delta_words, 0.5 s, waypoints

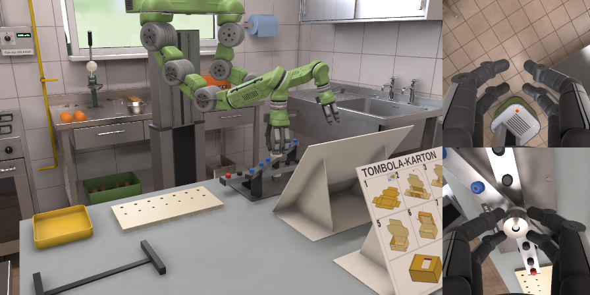R 200 419 1276, 0 100 0, 25 0 -97, 27, tips 18 -22 146, 18 22 147, -18 22 146, -18 -22 147. L 532 418 1701, 33 94 -4, -8 -1 -100, 18, tips 18 17 146, 18 -17 147, -18 -17 147, -18 17 147. Base. Camera 554, 0 31 95, 100 1 0

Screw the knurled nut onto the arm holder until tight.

R ccw 52 open 1t500500500i500501500m500501500r500499500 L right 0 tipaway 0t500500500i500500500m500501499r500499500 B500500500
